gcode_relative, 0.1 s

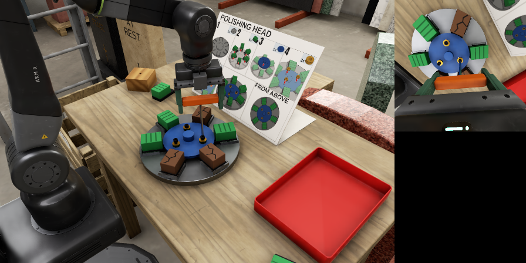R 462 -100 165, 0 0 -100, 85 -53 0, 95. Base. Camera 67 -642 631, 44 63 -64, 79 -61 -6

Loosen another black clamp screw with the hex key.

G91 G1 X0.0 Y0.4 Z-2.3 A0.0 B0.0 C-4.5 S85.4
